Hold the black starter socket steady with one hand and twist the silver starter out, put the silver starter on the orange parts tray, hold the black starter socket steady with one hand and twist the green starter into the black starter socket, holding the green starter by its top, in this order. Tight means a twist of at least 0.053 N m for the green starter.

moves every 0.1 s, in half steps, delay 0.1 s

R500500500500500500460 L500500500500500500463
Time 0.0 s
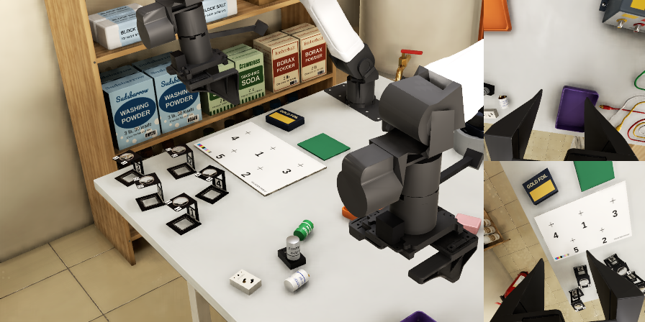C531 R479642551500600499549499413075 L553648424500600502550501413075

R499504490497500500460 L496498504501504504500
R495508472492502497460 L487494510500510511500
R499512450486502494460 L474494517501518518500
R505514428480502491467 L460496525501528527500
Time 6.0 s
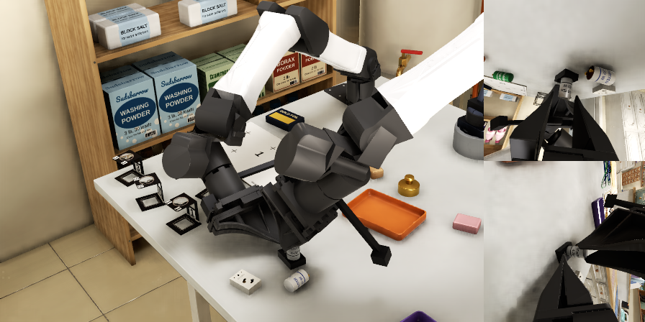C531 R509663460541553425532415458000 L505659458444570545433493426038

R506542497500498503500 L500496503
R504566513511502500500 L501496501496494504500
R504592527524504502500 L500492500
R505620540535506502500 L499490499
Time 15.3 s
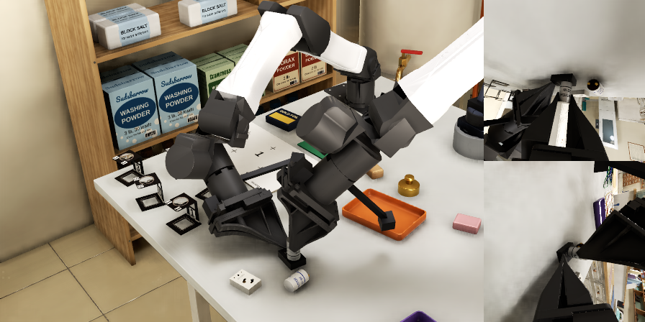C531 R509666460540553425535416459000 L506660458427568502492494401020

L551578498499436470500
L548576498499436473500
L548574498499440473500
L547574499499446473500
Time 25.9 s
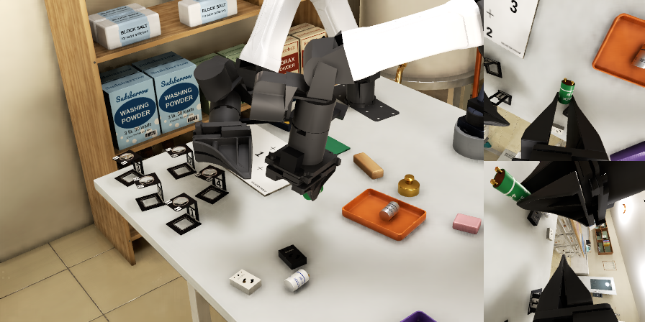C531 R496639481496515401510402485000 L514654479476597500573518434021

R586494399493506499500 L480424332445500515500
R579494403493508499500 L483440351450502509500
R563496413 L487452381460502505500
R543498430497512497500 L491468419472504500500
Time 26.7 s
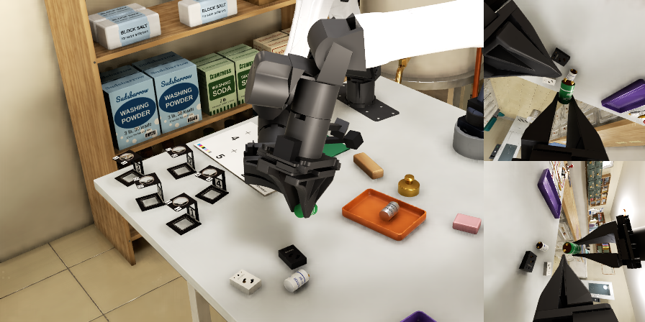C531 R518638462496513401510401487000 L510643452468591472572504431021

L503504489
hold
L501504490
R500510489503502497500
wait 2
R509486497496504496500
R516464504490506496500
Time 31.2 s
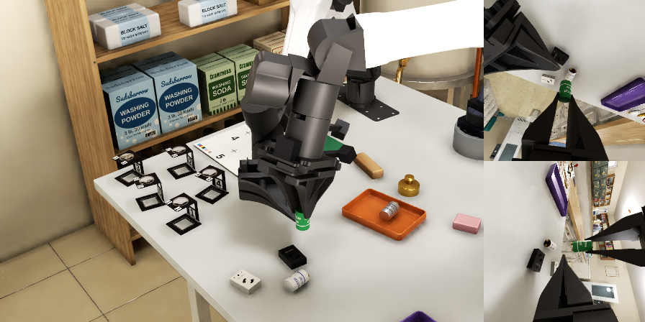C531 R514644460499516401511402484000 L510643452468590471572503431020

R487580518552444507500 L489560523490484499500
R488596525558444505500 L487572530486478500500
R494600531558446502500 L483574528484478501500
R501596533555448499500 L486570520487480501500
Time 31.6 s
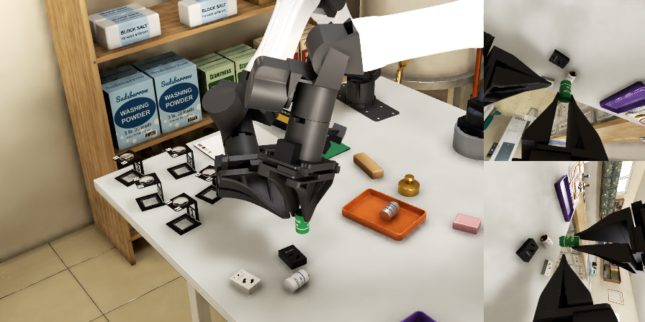C531 R509644458517529406525406476000 L510646454470590468575501433020

R515590530547454496500 L489552506490484504500
R528584526540462495500 L492528494494490506500
R531574520530476493500 L493508490
R524560510521486493500 L493496493
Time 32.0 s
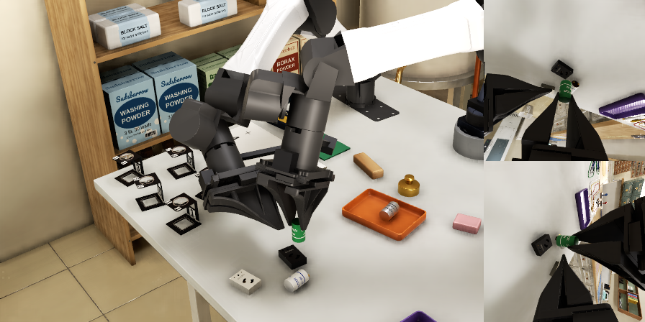C531 R507652457532545417534413465000 L509653457471588463578499438020

R517542506511494494500
hold
R510518496
hold
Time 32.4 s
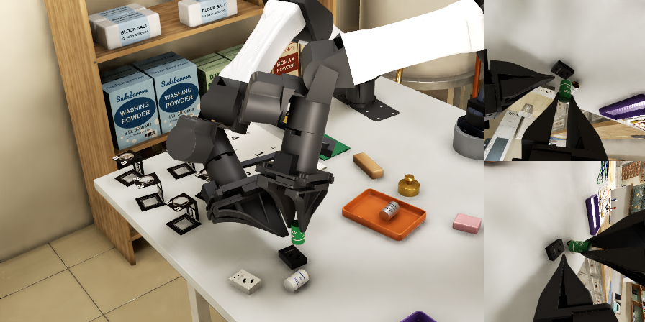C531 R508657459536551422534415460000 L508653457471588463579500438020

R510518496
R509526497504496501500 L494502497499500501500
R509534497506496503500 L493510499500504500500
R507542490504496507500 L492518500501506499500
R506550486503496509500 L492528500503506497500
R509558492504496504500 L492532500503506494500
R510564499507498499500 L493536499503508494500
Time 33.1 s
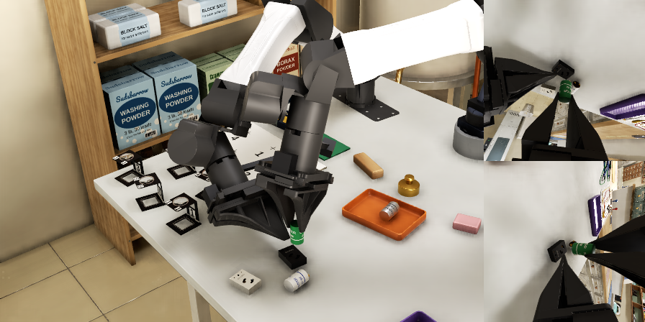C531 R509660459536552423535416459000 L508653456470588463578500438020

R507556501 L494538500504508493500
R504552504504500499500 L493534499503508494500
R504568513513502499500 L493530499504508496500
R505592526523504500500 L493528496
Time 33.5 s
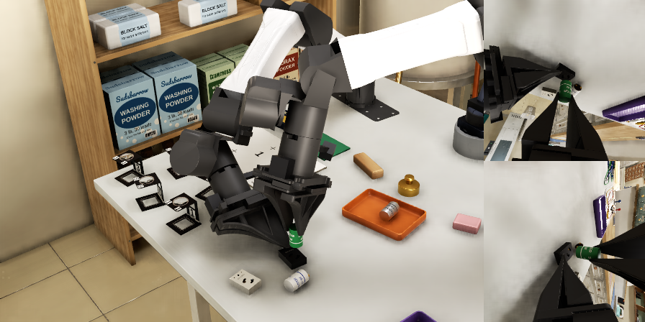C531 R510663459537553424535416458000 L507655457471589464577499436020

R505616540534506500500 L494522497503506497500
R507642555545508500500 L496516496501506499500
R509668572555510502500 L497514497
R512686586564510502500
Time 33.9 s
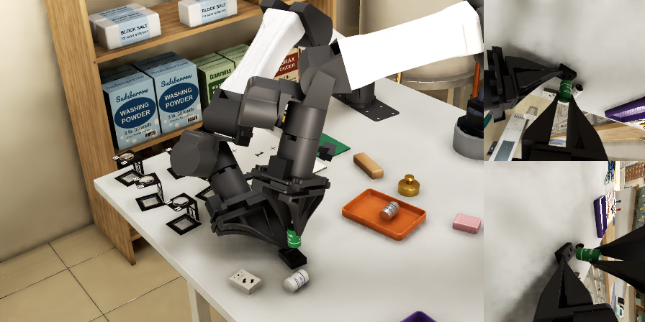C531 R510665459537553424535416458000 L507655457470589465575500434020

R511690591566510502500
R511688591
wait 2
L500520494500498497500
L501526490500496497500
L502540487500494497500
L504552484500492494500
L504556484500494494500
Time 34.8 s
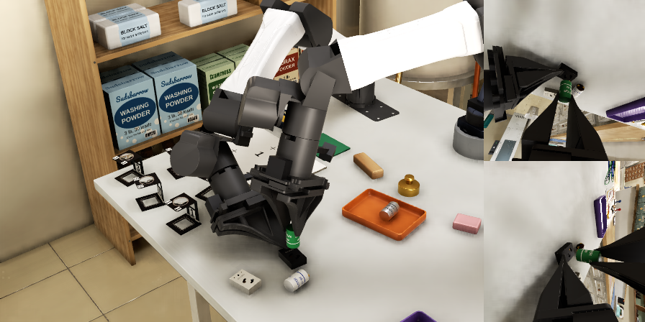C531 R510665459537554425534417457000 L506655457469588465575500434020

L504554487499496496500
L503550489
L503546492499498496500
hold
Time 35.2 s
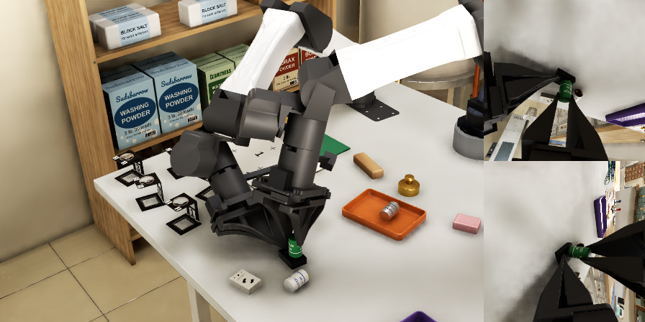C531 R510665460537554425534417457000 L507659456470589465575499434020

hold
L492534497500498500500
L483532500500498503500
L477530500500498506500
L472530500501498507500
L475528500501498507500
L476526498500498506500
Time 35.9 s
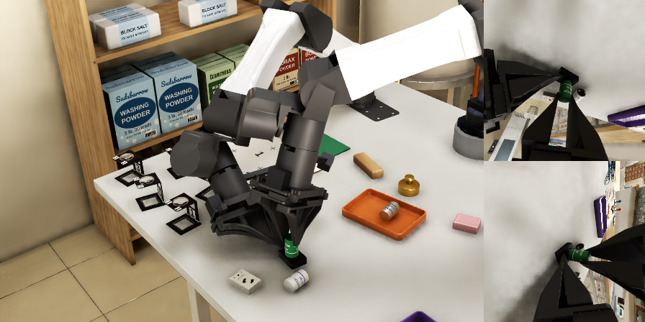C531 R510665460537554425534417457000 L506659456468588465575501434020

L476524498501498507500
L483524500501498504500
L514540503503498489500
L548556506504500473500
L571568509505504462500
L588578509506504452500
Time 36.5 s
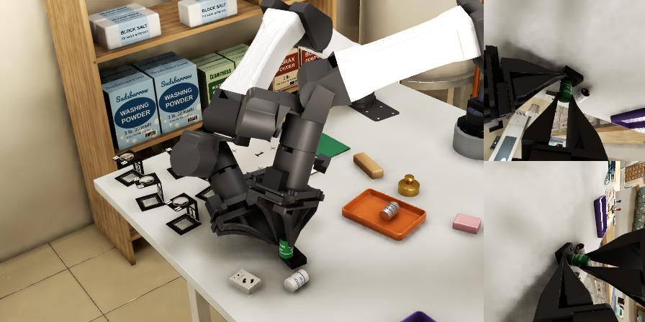C531 R510665460537554425534417457000 L504659457466587465575503434020

L590578509
L590578509506504452500
hold
L586576508
L581570508505504456500
L555546505503502472500
L525514500502502487500
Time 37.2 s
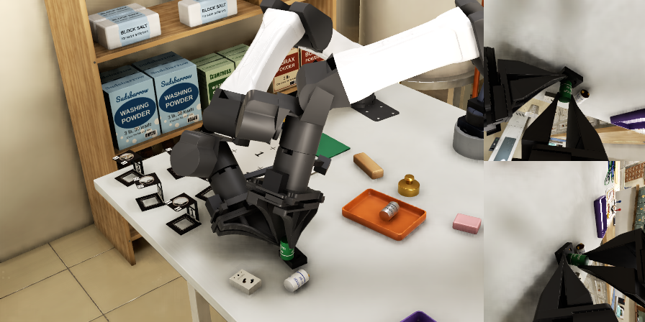C531 R510665460537554425534417457000 L504660457467588465575502434020

L511490500500502497500
L500470500500500503500
L504460499500498503500
L510458499
L523464497500496497500
L535478499500494492500
L533490499500496489500
L530502499
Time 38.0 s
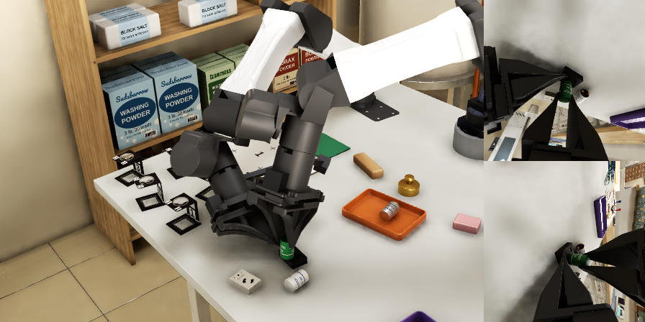C531 R510665460537554425534417457000 L504659456467588465575502434020

L528504500
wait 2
L508482503501500499500
L493466507503502509500
L490462510503502511500
L487460513
L486460514504502513500
L486460517
L484460518506504514500
L483458520
L486452511504502513500
L491446503500500511500
L497444497499500510500
L501444496499500507500
hold
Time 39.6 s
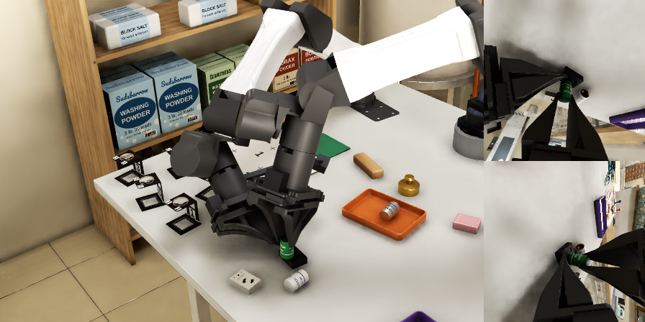C531 R510665460537554425534417457000 L504659457466587465576503435020

hold
L499454499499500507500
hold
hold
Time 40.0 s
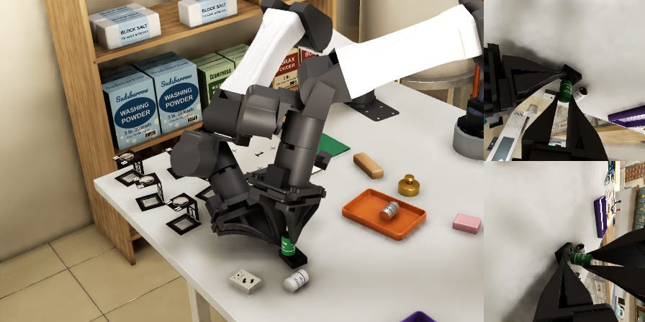C531 R510665460537554425534417457000 L505658457467588465576503435020

L499458499499500507500
L503460497497500506500
L506460497499500504500
L509460497499500501500
L509460497
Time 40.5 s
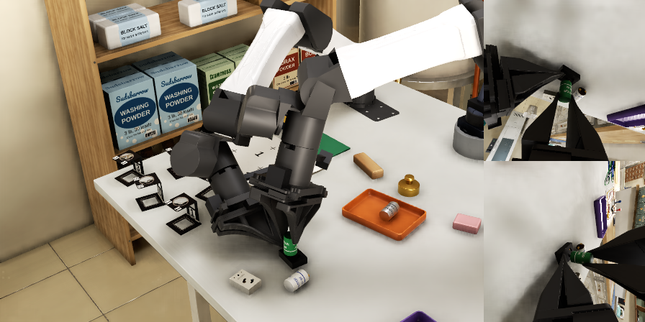C531 R510665460537554425534417457000 L505658457468588465576502435020

hold
L500460497
hold
L494462497
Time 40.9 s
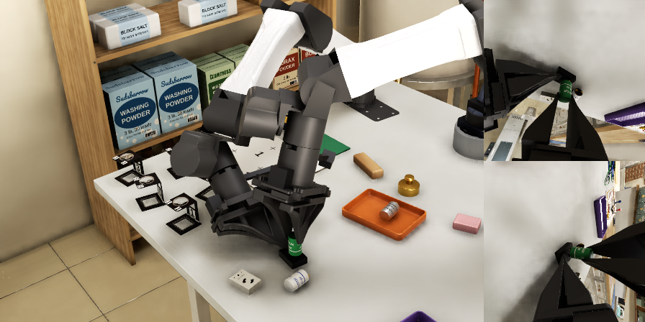C531 R510665460537554425534417457000 L507658457470589465576500435020

L493486499499500504500
L494508500500500500500
L494518500
L494522500500500497500
L497528500
L499534501500500494500
L500540500
L503544500500500492500
hold
L504536501
hold
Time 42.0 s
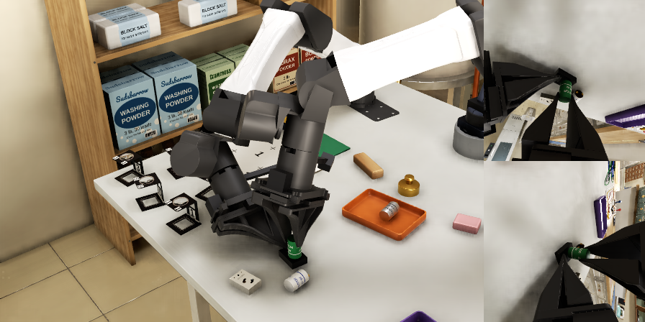C531 R510665460537554425534417457000 L507660457471589465576499435020

hold
L516530502504508490506
L525528503504516487500
L530530504506528486500
L530530504506540486500
L531530503506548486500
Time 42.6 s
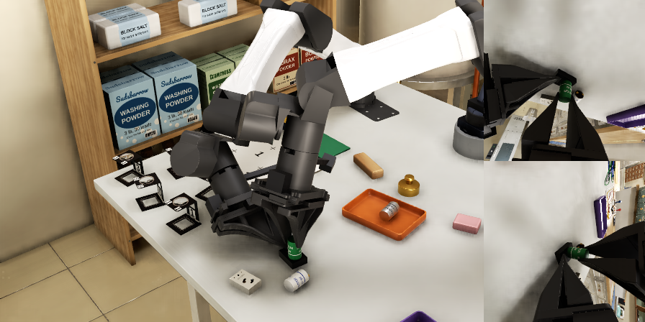C531 R510665460537554425534417457000 L507660457470589466574499433020

L531530503507556485500
L532532505506560483500
L532532505506562483500
L532532505506562483500
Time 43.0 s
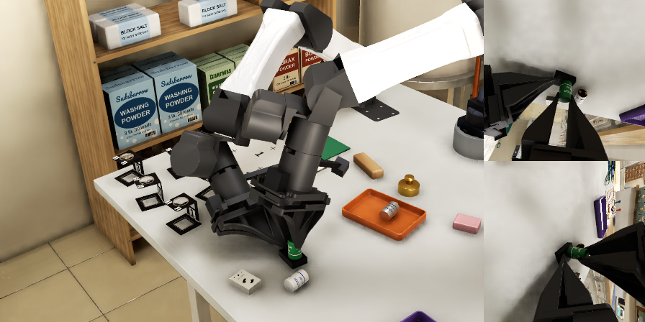C531 R510665460537554425534417457000 L507660457464589472559499419020

L535534505506562483500
L535534505506562483500
L537534506506562483500
L537534506507562482500
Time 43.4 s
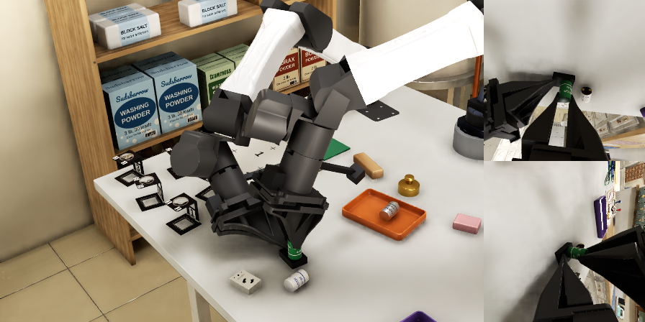C531 R510665460537554425534417457000 L506660457458589481538498407020

L537536506507564482500
L538542507509564480500
L540550509509564477500
L540556509510564476500
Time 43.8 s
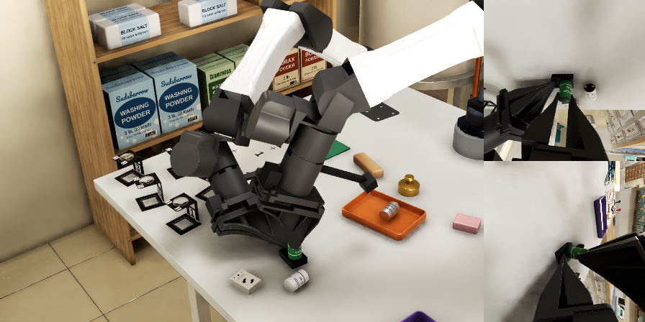C531 R510665460537554425534417457000 L506660457455589492513497401020

L538560510510562476500
L538560510510562476500
L538560510510560476500
L538560510510554476500
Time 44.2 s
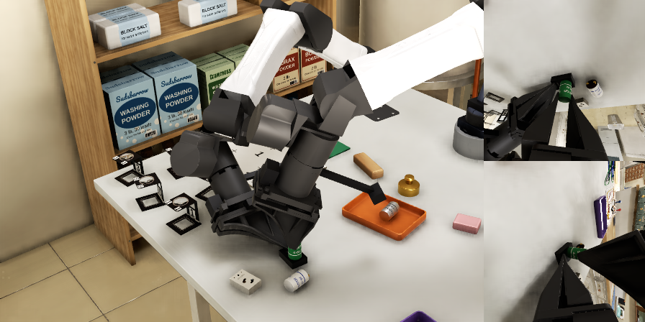C531 R510665460537554425534417457000 L506661457454589503488497401020

L537556509509544477500
L524534510507532485500
L507506510507520496500
L493480510506510506500
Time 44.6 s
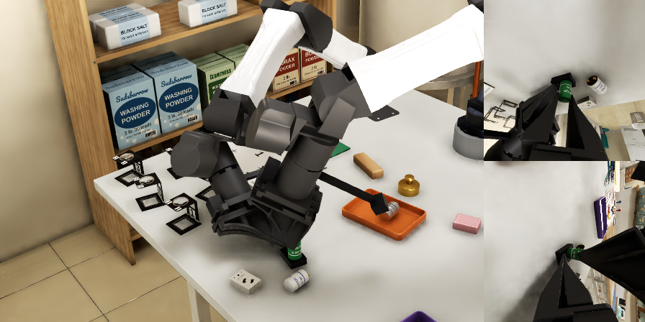C531 R511665460538554425534417457000 L505661457455589511471497404020

L480456511507504516500
L479452513507502516500
hold
L479454513507502516500
hold
L482458510506502514516
L490478504503502509500
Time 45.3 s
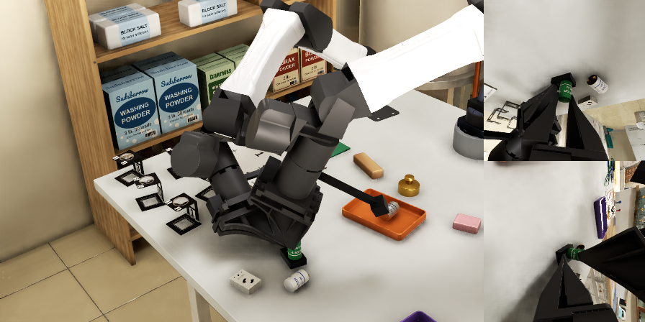C531 R511665460538554425534417456000 L505660457455589512467496406020

L500496497499500501500
L503500494
L503496494
L501476496497498503500
R505676579561512505500 L501452493497498506500
R502640559547510505500 L510430482496492504500
R500596537533508502500 L523408463496486501500
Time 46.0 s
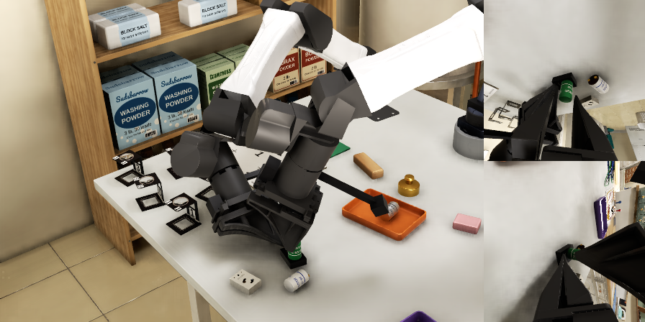C531 R511665460538554425534417456000 L505660458455589513467497406036

R498550518517504500500 L542386440494476497500
R499510504504500499500 L559374414493466496500
R496482501499500501500 L579378395493460490500
R494462503497498503500 L593394392493458484500
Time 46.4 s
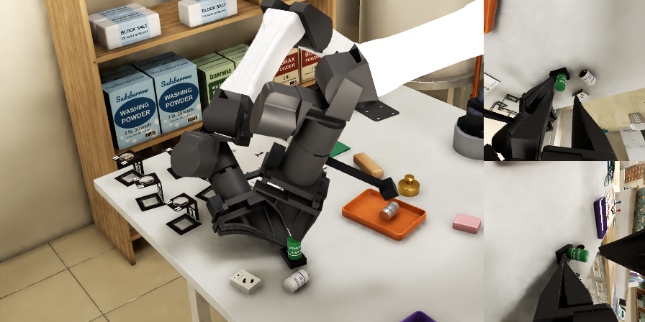C531 R510664460538553424534416458000 L509650452456590508474496404036

R491448511 L588416410494462483500
R490436524 L574440436496472484500
R484416535 L553470468497482486500
R478398541494498506500 L531492489500492489500
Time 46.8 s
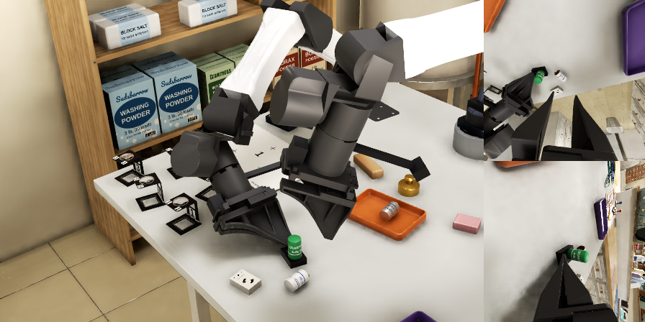C531 R510662461538554425533416457000 L519641439462593500489495401036

R474398542 L516496499
R477412539493500504500 L507494499500498497500
R488436531
hold
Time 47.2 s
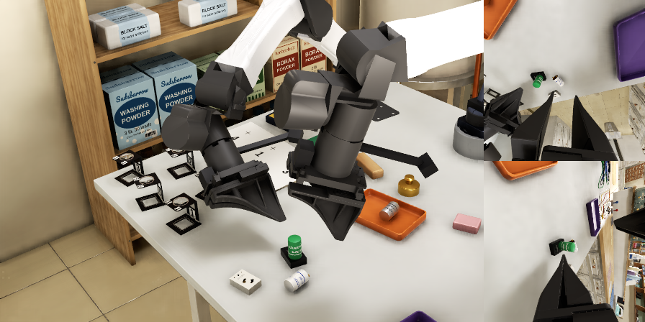C531 R506653465536554424535417457000 L521642438466594500490496401036

hold
hold
R496466521501500504540
R483450534506504511500
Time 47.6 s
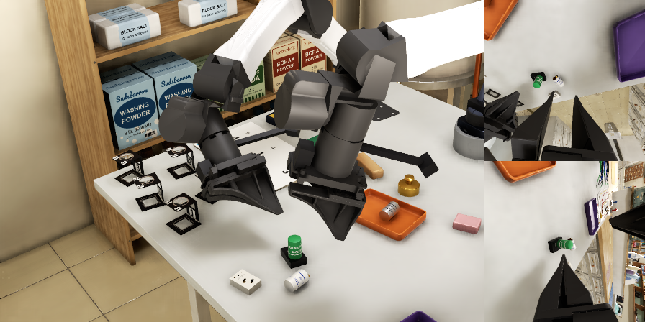C531 R505651466536554424535417457000 L522642438466594500490496401036

R473432563515506519500
R465416590524508524500
R462412599525508526500
R467418592525508523500
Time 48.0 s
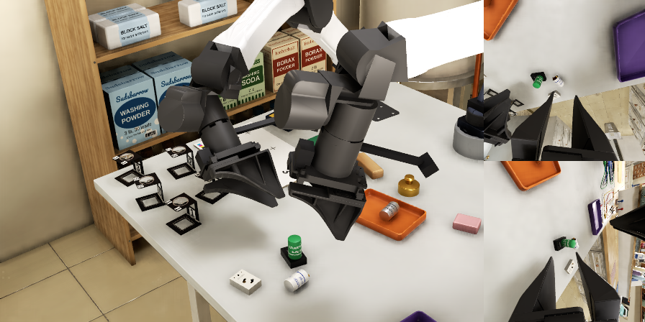C531 R504647473533561428537421451040 L522642438466594500490496401036

R478440569
R491464548
hold
hold
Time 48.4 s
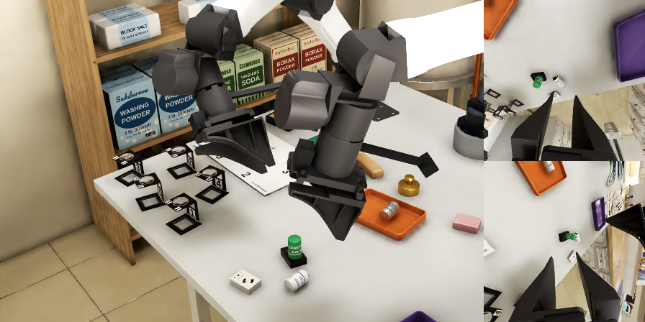C531 R501640481527567431540427444040 L522642438466594500490496401036

hold
hold
hold
hold
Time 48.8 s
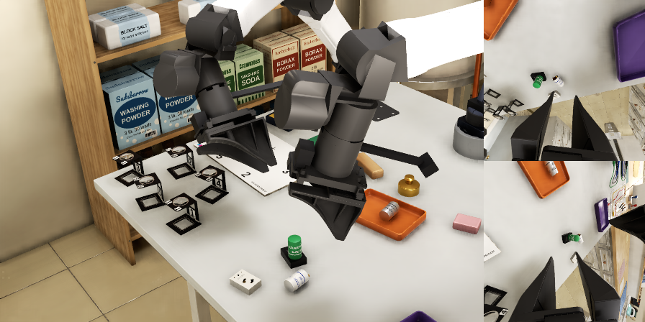C531 R501641482527570433540429442040 L522642438466594500490496401036

hold
hold
hold
hold
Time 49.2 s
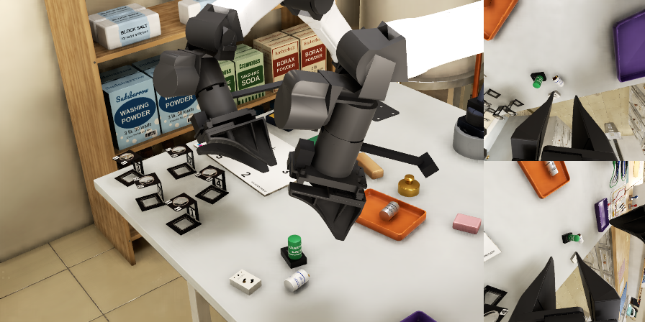C531 R501641482527570434540429442040 L522642438466594500490496401036

hold
hold
hold
hold
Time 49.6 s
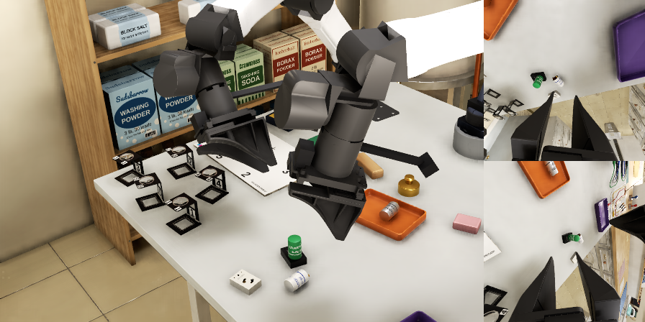C531 R501641482527570434540429442040 L522642438466594500490496401036

done
